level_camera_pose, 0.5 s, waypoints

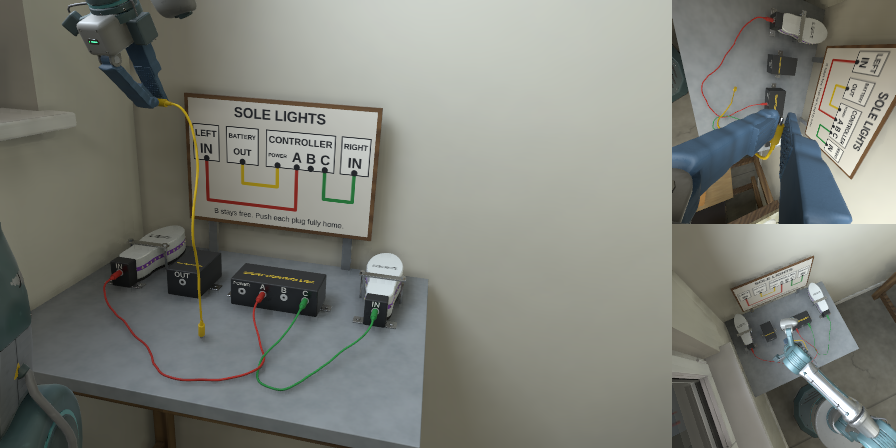R -288 87 801, 17 88 44, 33 -47 82, 8. Base. Camera 521, 2 34 94, 100 -6 0
R428522450517588544533453582008 B500500500

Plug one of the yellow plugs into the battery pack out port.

R428522450517589542533454582000
